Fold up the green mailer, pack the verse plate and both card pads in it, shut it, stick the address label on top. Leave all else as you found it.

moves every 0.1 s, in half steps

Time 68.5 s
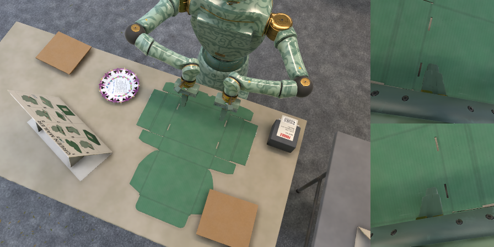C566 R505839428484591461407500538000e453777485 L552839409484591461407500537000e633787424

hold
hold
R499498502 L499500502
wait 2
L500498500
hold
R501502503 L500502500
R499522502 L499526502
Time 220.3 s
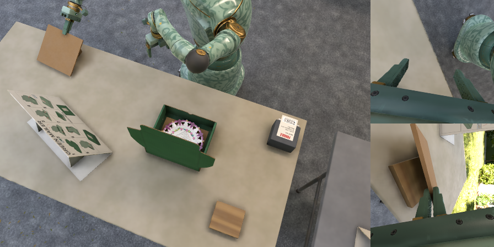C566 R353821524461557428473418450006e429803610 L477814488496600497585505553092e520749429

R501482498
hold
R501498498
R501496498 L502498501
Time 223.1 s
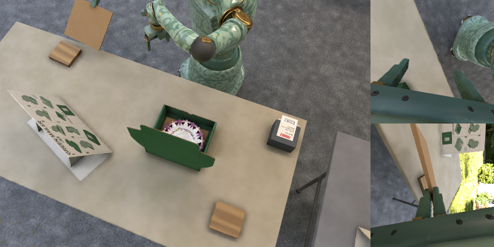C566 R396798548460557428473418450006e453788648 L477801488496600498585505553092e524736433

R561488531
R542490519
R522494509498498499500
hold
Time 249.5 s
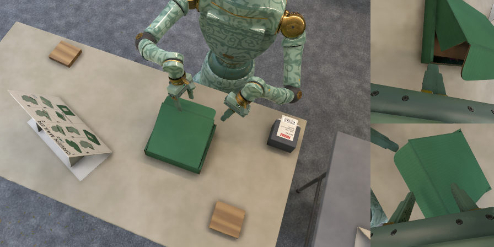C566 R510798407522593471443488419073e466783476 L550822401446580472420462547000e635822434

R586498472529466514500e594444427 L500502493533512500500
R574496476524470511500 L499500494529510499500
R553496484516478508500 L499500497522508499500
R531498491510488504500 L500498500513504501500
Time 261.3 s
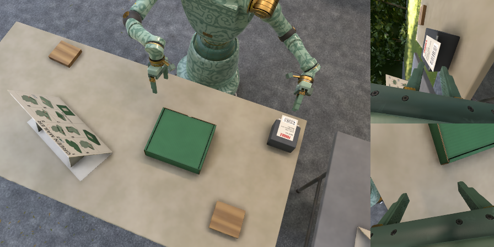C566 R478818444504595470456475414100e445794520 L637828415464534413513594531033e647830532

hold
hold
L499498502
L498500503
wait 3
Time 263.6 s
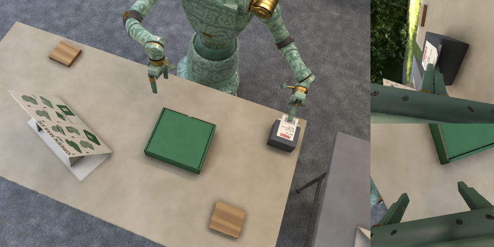C566 R478819444504595470456475414100e445794520 L629831403464533413513594531000e643834521

L500470500
L498456496
L496450495
L497446493e518484478
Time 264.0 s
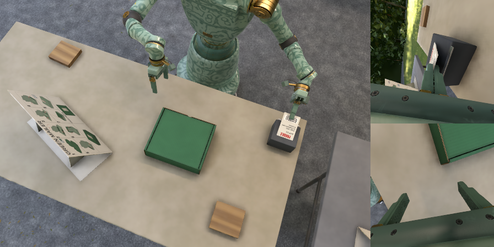C566 R478818444504595470456475414100e445794520 L629824403464535413513594532000e647831518

L498440496e519482477
L499440497
L498460499
L500484500
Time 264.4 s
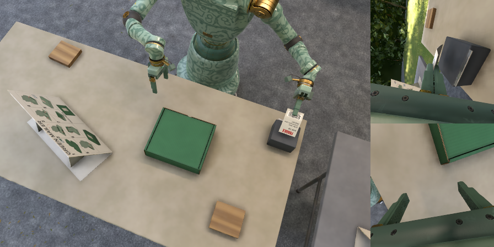C566 R478818444504595470456475414100e445794520 L629813402464535413513594532000e651827514

hold
hold
R499500497499504497500 L486500500
R500500493499510494500 L466500498
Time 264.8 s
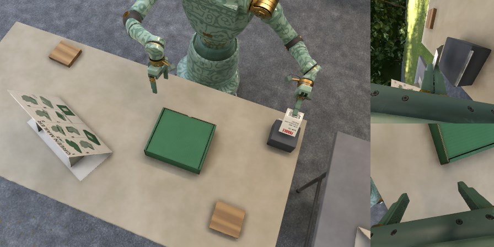C566 R478818444504595470456475414100e445794520 L629813402464535413513594532000e651827514

R502500485499516490500 L439498495
R502500478500524486491 L416500494e468522475
R502498475499528483500 L401500492e455528467
R502498475498530480479 L394500492e448528462
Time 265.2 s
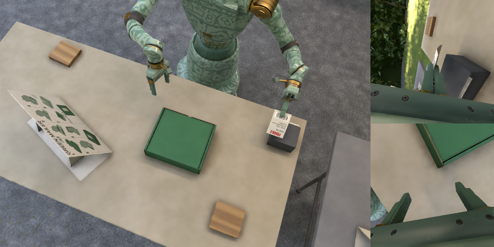C566 R478819440509594468440480423091e447794519 L612813400464535413513594532000e645831509

R502498475497530482500 L393500494e445526460
R502500475499528483485 L396500493e439526459
R500500474499528483500 L397500491e431524459
R501498472497530482485 L396500493e425522462
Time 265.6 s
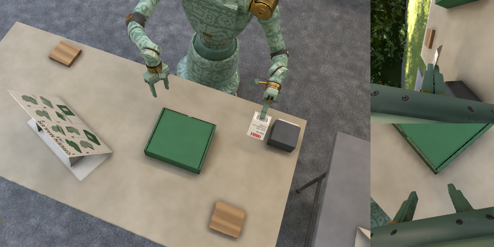C566 R479819434514593465423488438062e449794517 L589813398464534413513594532000e632837500

R503500473497530482500 L394500495500500500500e418518465
R502500475497530482485 L394500492e414514467
R502498475497530482500 L394500492502500501500e412510471
R503498473498530480485 L393500494e412506475
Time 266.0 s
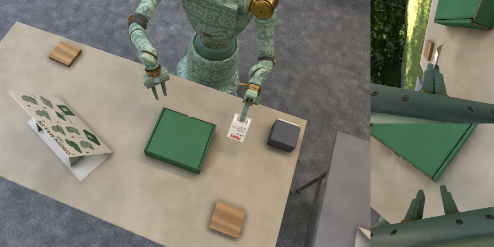C566 R479819429518590460410499457032e452795516 L567813396465534413513594532000e614840493

R501500472500528481500 L396500493500500500500e414502479
R500498474499528483489 L396500493
R500498474497530482500 L396500493
R500498474497530482495 L396498493
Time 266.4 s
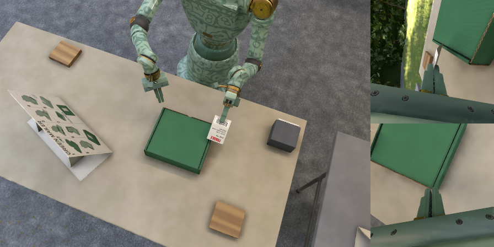C566 R479819423522587456403512477003e454795514 L544813394465534413513594532000e596840488

R500498474497530482500 L396500493500498500500
R502498475497528482500 L396500493
R500498474499528483500 L394500495
R500500474499530483500 L397500494
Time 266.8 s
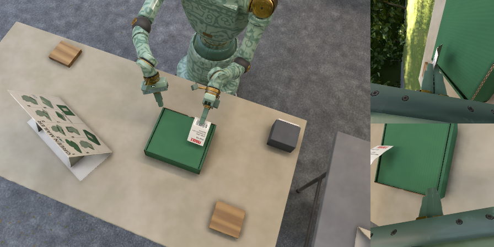C566 R479819417523584450403525498000e457795512 L522812392466534412513594532000e580835485

R502498475498528485500 L407500493
R501498479497522486500 L421500495502500501500
R500498486499516490500 L443500497
R500498493499510494500 L465500499
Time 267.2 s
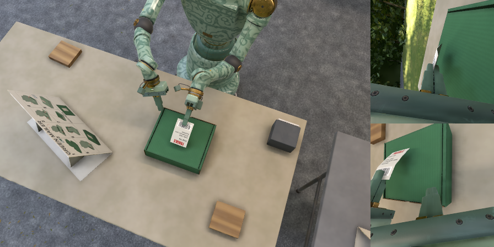C566 R479819412522581446407535514000e459795511 L505812391466535413513594532000e569830483

L486500500
R500498500
R500500500500500500500
hold
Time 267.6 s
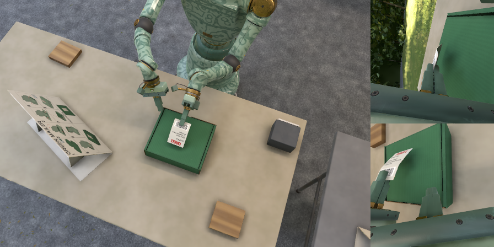C566 R479819412522581445408536515000e459795511 L503812391466535413512594532000e568829483

hold
hold
R501496503 L502500501
hold
hold
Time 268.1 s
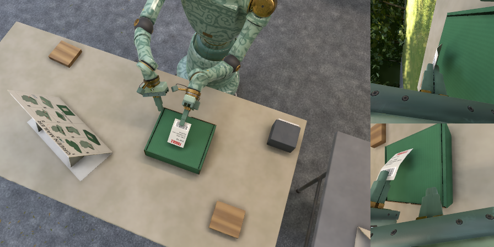C566 R479819412522581445408536515000e459795511 L503812391466535413512594532000e568829483

hold
L502526501
L502550504
L505554508498500499500
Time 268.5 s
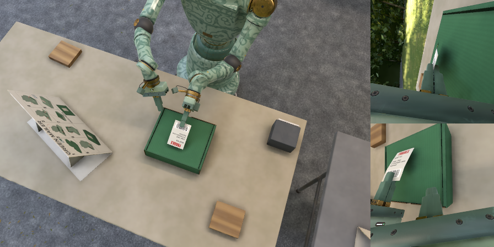C566 R479819412522581445408536515000e459795511 L503816391466535413512594533000e570831484

L504542512
R501498503 L503534514
L504530512
L505528510
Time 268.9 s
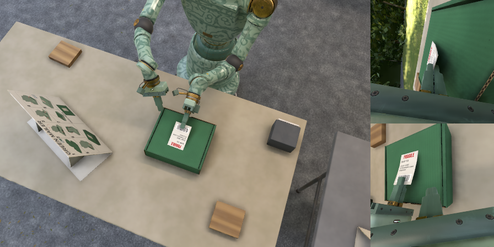C566 R479819412522581445408536515000e459795511 L504826393466534412513594532000e573834487

L505526508502500501510
L504514505506498499508
L502502504509498496503
R500500500 L501498503510500495500
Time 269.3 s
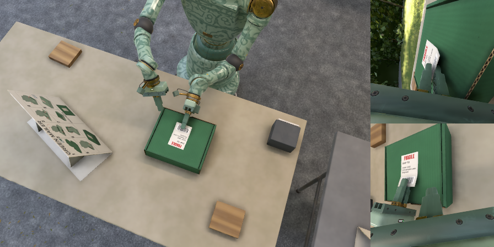C566 R479819412522581445408536515000e459795511 L504829394467537413513593535007e573834488

L500498504513502494500
L505502515516500494500
L511504528519500493500
L513502536521500492500
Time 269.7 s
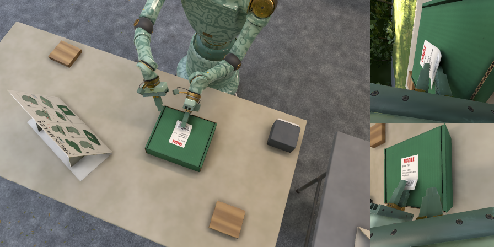C566 R479819412522581445408536515000e459795511 L505828396468545417516589542012e570833489

L510496532523504491497
L498476499517514492500
L482458460514526492497
L469466426513532494500
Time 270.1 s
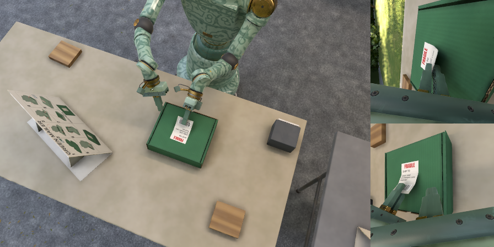C566 R479819412522581445408536515000e459795511 L505824396464559428527581553005e565829484

L461486409510534495495
L462502407509530496500
L463510413509526496500
L474508441506518499500
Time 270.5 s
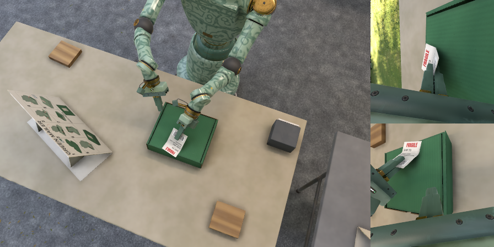C566 R479819412522581445408536515000e459795511 L497825377453566442542575551000e564810465

L490502475
L500500496500502500500
L502498501
hold
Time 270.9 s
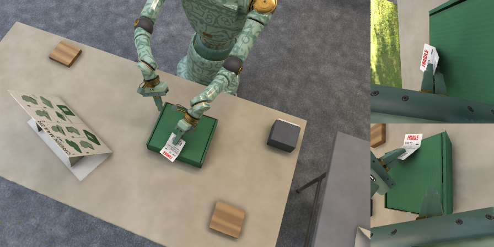C566 R479819412522581445408536515000e459795511 L496825373451567444544574550000e564805462

hold
hold
hold
L499498502
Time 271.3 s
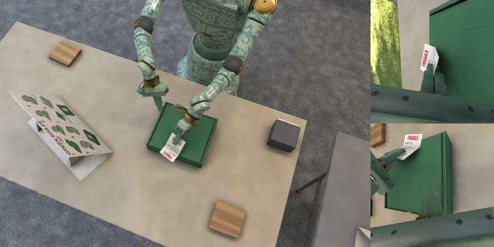C566 R479819412522581445408536515000e459795511 L496825373451567444544574550000e564805462

hold
hold
hold
R521516508
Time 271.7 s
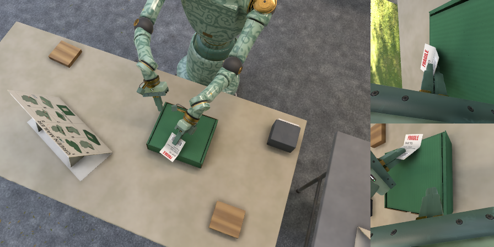C566 R479819412522581445408536515000e459795511 L496825373451567444544574550000e564805462

R541536517
R551546520
R548542518
R530532512499500497500
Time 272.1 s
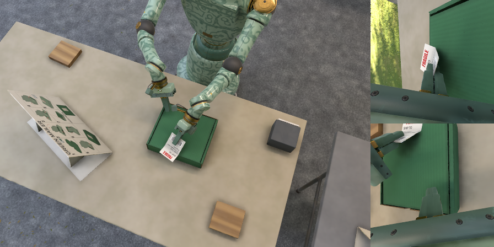C566 R487827415522581445408535515000e461802514 L496825373451567444544574550000e564805462

R513524506
R502520504500500500500
R502518501
L502490504
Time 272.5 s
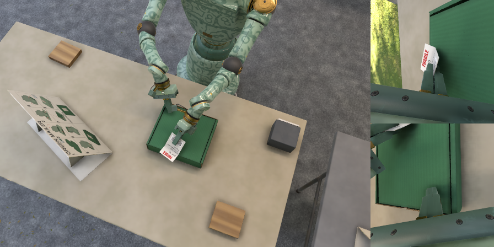C566 R490832416522581445408536515000e462805515 L495825373451567444544574550000e564805462

L503482507
L503478507
L504474509499498502500
L508464514493494503500
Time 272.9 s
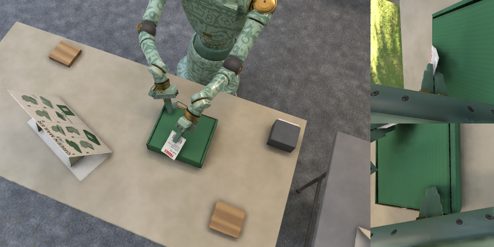C566 R490832416522580445408536515000e462805515 L496821375451567444543575550000e564806462

L510460518489488507500e497534527
L513468527485484509500
L516480538481480512500
L521488546478476512500
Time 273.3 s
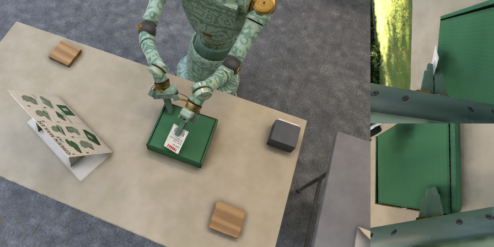C566 R490832416522580445408536515000e462805515 L498815380453559434535581547000e564816470

L520492551475474513500
L520494551475474513500
L521496549478476512500
L516496538482482510500
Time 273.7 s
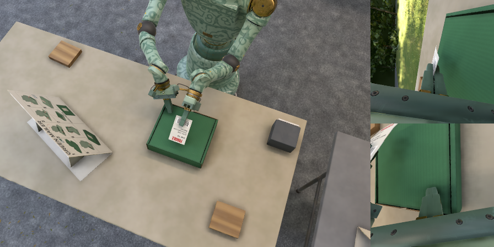C566 R490832416522580445408536515000e462805515 L503813390461542418519591537000e567828483

L509498523489490507500
L505498510493494503500
L502498504
hold
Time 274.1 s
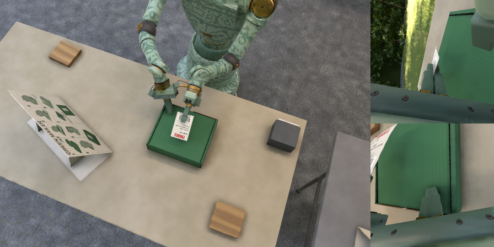C566 R490832416522580445408536515000e462805515 L505812395466534412512594532000e567831487

hold
hold
R500506500 L498522496500502500500
L495544492
